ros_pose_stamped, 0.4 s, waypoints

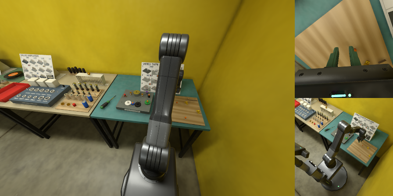R 578 -121 932, 0 0 -100, 88 -47 0, 25. Base. Head 8 43. Camera -86 11 1527, 72 10 -69, 14 -99 0
pose: {position: {x: 0.5778, y: -0.1213, z: 0.9316}, orientation: {x: -0.859, y: -0.513, z: 0.000, w: 0.002}}
gripper: {position: 0.0250}
base: {forward: 0.0000, left: 0.0000, turn_left: 0.000}
head: {pan: 0.141, tilt: 0.759}

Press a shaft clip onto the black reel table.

pose: {position: {x: 0.5918, y: -0.1759, z: 0.9043}, orientation: {x: -0.859, y: -0.512, z: 0.000, w: -0.001}}
base: {forward: 0.0001, left: 0.0000, turn_left: 0.000}
